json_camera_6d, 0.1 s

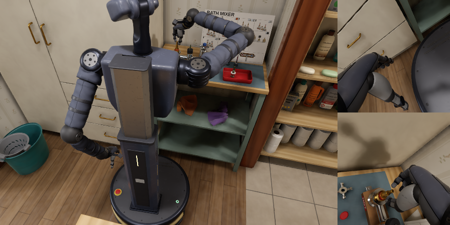R 53 -439 1435, -5 71 70, -52 -62 59, 14, tips 15 27 124, 15 67 125, 7 44 72, -10 41 65, -21 39 59. L -351 304 1519, -1 73 68, -16 67 -72, 96, tips 15 12 123, 21 -106 124, 4 -106 125, -13 -107 122, -28 -104 102. Base. Camera 1673, 1 -73 -68
{"right": {"position": [0.053, -0.439, 1.435], "rotation": [-0.852, 0.336, -0.401, -0.521, -0.616, 0.591], "gripper": 0.014, "thumb": [0.015, 0.027, 0.124], "index": [0.015, 0.067, 0.125], "middle": [0.007, 0.044, 0.072], "ring": [-0.010, 0.041, 0.065], "little": [-0.021, 0.039, 0.059]}, "left": {"position": [-0.351, 0.304, 1.519], "rotation": [0.988, 0.116, -0.105, -0.156, 0.673, -0.723], "gripper": 0.096, "thumb": [0.015, 0.012, 0.123], "index": [0.021, -0.106, 0.124], "middle": [0.004, -0.106, 0.125], "ring": [-0.013, -0.107, 0.122], "little": [-0.028, -0.104, 0.102]}, "base": [0.000, 0.000, 0.000]}

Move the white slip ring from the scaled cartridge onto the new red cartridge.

{"right": {"position": [0.063, -0.456, 1.412], "rotation": [-0.838, 0.351, -0.417, -0.543, -0.607, 0.580], "gripper": 0.025, "thumb": [0.015, 0.019, 0.124], "index": [0.015, 0.074, 0.125], "middle": [0.007, 0.044, 0.074], "ring": [-0.010, 0.040, 0.065], "little": [-0.021, 0.039, 0.059]}, "left": {"position": [-0.351, 0.304, 1.519], "rotation": [0.988, 0.116, -0.105, -0.155, 0.674, -0.722], "gripper": 0.096, "thumb": [0.015, 0.012, 0.123], "index": [0.021, -0.106, 0.124], "middle": [0.004, -0.106, 0.125], "ring": [-0.013, -0.107, 0.122], "little": [-0.028, -0.104, 0.102]}, "base": [0.000, 0.000, 0.000]}
